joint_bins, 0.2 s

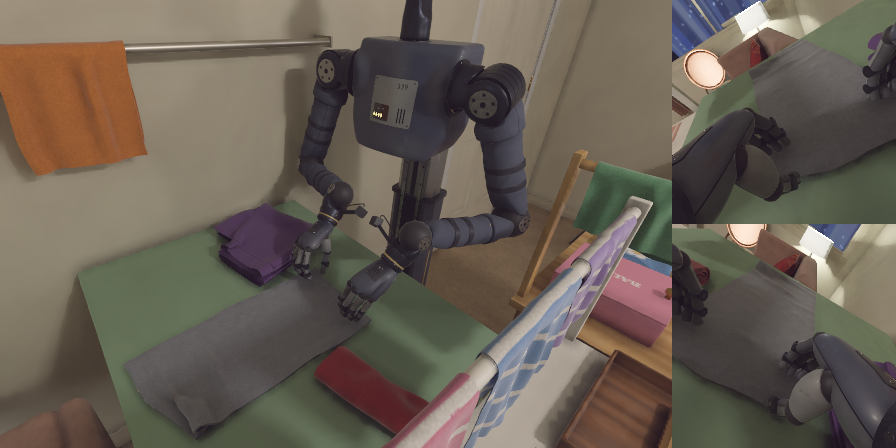R joints 2 20 -57 117 -26 -74 75, 378 -21 835, 16 19 -97, 98 -15 13, 35, tips 15 22 124, 21 72 125, 4 72 125, -13 73 122, -27 74 109. L joints -16 19 -17 120 10 -53 19, 404 129 835, 9 -22 -97, -98 15 -13, 36, tips 15 -22 124, 21 -73 125, 4 -72 126, -13 -73 122, -27 -75 110. Torso joints 789. Base. Camera 905 490 1441, -65 -55 -53, -66 75 3

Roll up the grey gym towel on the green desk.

129 128 129 128 132 126 126 116 128 125 128 128 130 128 128 131 128 128 130 128 128 131 129 130 128 128 128 130 124 128 117 128 130 128 128 126 128 128 126 128 128 125 128 128 125 128 128 128 128 128
